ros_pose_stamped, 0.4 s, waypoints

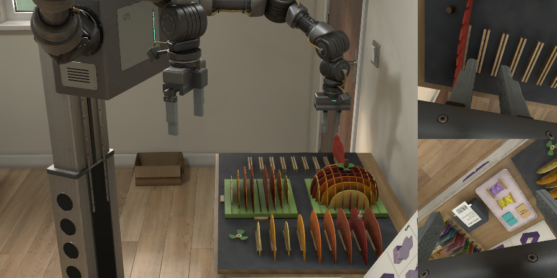R 454 -355 449, 0 0 -100, 0 100 0, 110. L 596 408 167, 0 0 -100, -92 -40 0, 26. Base. Camera 984 -1385 888, -39 84 -39, 91 42 -2
right_pose: {position: {x: 0.4536, y: -0.3552, z: 0.4485}, orientation: {x: 0.000, y: 1.000, z: 0.000, w: 0.000}}
right_gripper: {position: 0.1100}
left_pose: {position: {x: 0.5956, y: 0.4084, z: 0.1668}, orientation: {x: 0.836, y: -0.549, z: 0.000, w: 0.002}}
left_gripper: {position: 0.0261}
base: {forward: 0.0000, left: 0.0000, turn_left: 0.000}

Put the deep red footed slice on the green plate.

right_pose: {position: {x: 0.4539, y: -0.3554, z: 0.4483}, orientation: {x: 0.000, y: 1.000, z: 0.000, w: 0.000}}
left_pose: {position: {x: 0.6207, y: 0.4553, z: 0.1398}, orientation: {x: 0.836, y: -0.549, z: 0.000, w: -0.002}}
